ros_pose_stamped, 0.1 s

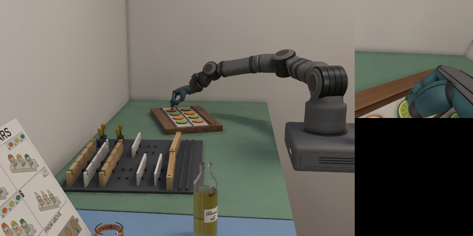R 596 -348 893, 32 46 -83, 82 -57 0, 0, tips 25 45 70, 14 46 106, 5 37 66. Base. Camera 357 1613 1370, 11 -96 -25, -99 -11 -1
pose: {position: {x: 0.5962, y: -0.3478, z: 0.8930}, orientation: {x: -0.848, y: -0.441, z: -0.260, w: 0.134}}
gripper: {position: 0.0000}
thumb: {thumb_x: 0.0246, thumb_y: 0.0448, thumb_z: 0.0704}
index: {index_x: 0.0140, index_y: 0.0458, index_z: 0.1062}
middle: {middle_x: 0.0048, middle_y: 0.0374, middle_z: 0.0657}
base: {forward: 0.0000, left: 0.0000, turn_left: 0.000}

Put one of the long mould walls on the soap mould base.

thumb: {thumb_x: 0.0186, thumb_y: 0.0378, thumb_z: 0.0684}
index: {index_x: 0.0136, index_y: 0.0455, index_z: 0.1063}
middle: {middle_x: 0.0052, middle_y: 0.0370, middle_z: 0.0626}
